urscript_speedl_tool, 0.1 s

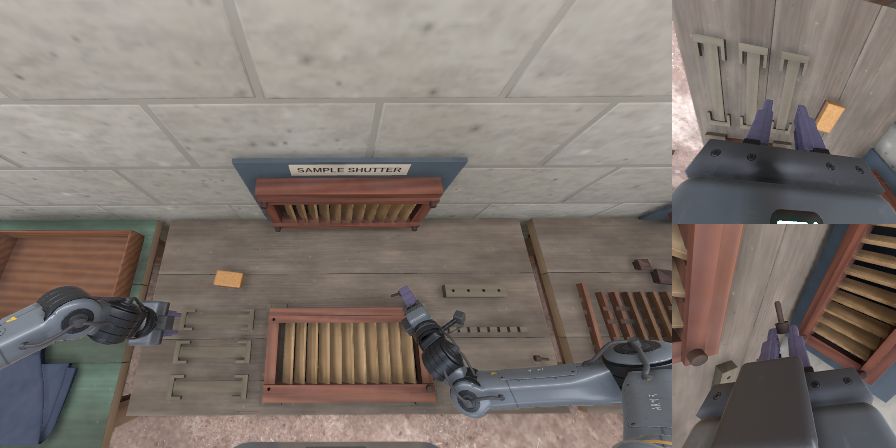R 205 811 99, -16 62 77, -55 -70 45, 16. L -435 772 16, -2 100 0, 0 0 100, 32. Base. Head 0 69. Camera 943, 0 93 36, 100 0 0

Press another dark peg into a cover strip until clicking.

speedl(in_tool([0.136, 0.111, -0.005, -0.34, 0.01, -0.69]), a=5) # right
rq_move(254) # right
speedl(in_tool([0.000, 0.000, 0.000, 0.00, 0.00, 0.00]), a=5) # left
rq_move(168) # left
set_base([0.000, 0.000, 0.00])
set_head([0.00, 0.00])
